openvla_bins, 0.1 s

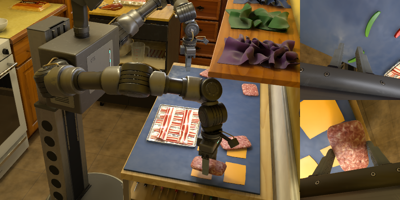R 209 226 1290, 3 86 50, -46 46 -76, 72. L 191 -166 1858, -1 86 51, 6 51 -86, 27. Base. Camera 916, 1 -86 -51

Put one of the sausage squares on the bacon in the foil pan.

126 125 133 128 131 130 160 128 128 128 128 128 128 63 128 128 128
